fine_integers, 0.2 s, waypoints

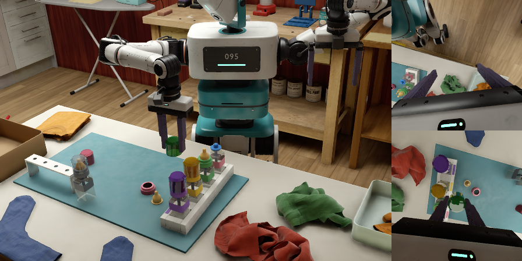R 515 -162 210, 0 0 -100, -33 -94 0, 49. L 288 333 331, 0 0 -100, 0 100 0, 128. Base. Camera 1699 81 916, -87 -13 -48, -12 99 -5
51473,-16242,21009,30948,-5296,77,4913,28793,33303,33070,1,-31411,-10,12800,0,0,0

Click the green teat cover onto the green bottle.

49666,-12636,21724,31202,-3725,8,4535,28791,33303,33069,0,-31417,2,12800,-16,-1,1
